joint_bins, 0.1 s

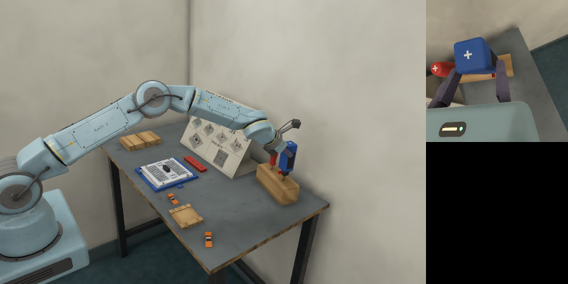R joints 2 61 -31 57 -113 -27 -32, 854 -205 1001, 74 -18 -65, -25 -97 -1, 62. Torso joints 529. Base. Camera 71 -796 1481, 55 72 -43, 81 -59 4

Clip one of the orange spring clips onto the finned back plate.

128 127 128 130 128 128 127 218 128 128 128 128
